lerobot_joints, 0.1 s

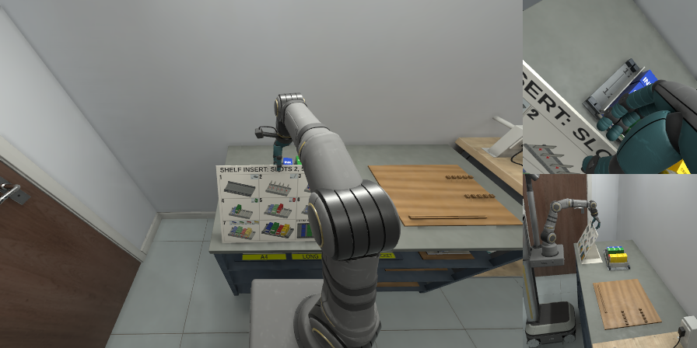R joints -42 15 -35 84 7 73 7, 465 101 260, -43 -1 -90, 90 0 -43, 26, tips 13 20 104, 20 59 105, 5 59 105. Torso joints 559. Base. Head 0 46. Camera 20 159 682, 70 0 -72, 0 -100 0
{"j1.pos": -41.7, "j2.pos": 14.5, "j3.pos": -34.9, "j4.pos": 84.4, "j5.pos": 6.8, "j6.pos": 72.6, "j7.pos": 6.7, "grip.pos": 32, "thumb_x.pos": 12.9, "thumb_y.pos": 20.0, "thumb_z.pos": 104.3, "index_x.pos": 19.7, "index_y.pos": 58.7, "index_z.pos": 105.1, "middle_x.pos": 5.3, "middle_y.pos": 58.5, "middle_z.pos": 105.0, "t1.pos": 558.8, "forward.pos": 0.0, "left.pos": 0.0, "turn_left.pos": 0.0, "pan.pos": 0.0, "tilt.pos": 45.9}

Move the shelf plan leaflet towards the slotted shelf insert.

{"j1.pos": -38.8, "j2.pos": 18.3, "j3.pos": -34.7, "j4.pos": 75.2, "j5.pos": 9.1, "j6.pos": 78.5, "j7.pos": 5.2, "grip.pos": 33, "thumb_x.pos": 13.0, "thumb_y.pos": 19.3, "thumb_z.pos": 104.2, "index_x.pos": 19.7, "index_y.pos": 59.1, "index_z.pos": 105.0, "middle_x.pos": 5.2, "middle_y.pos": 58.6, "middle_z.pos": 104.9, "t1.pos": 558.8, "forward.pos": 0.0, "left.pos": 0.1, "turn_left.pos": 0.0, "pan.pos": -0.1, "tilt.pos": 45.9}
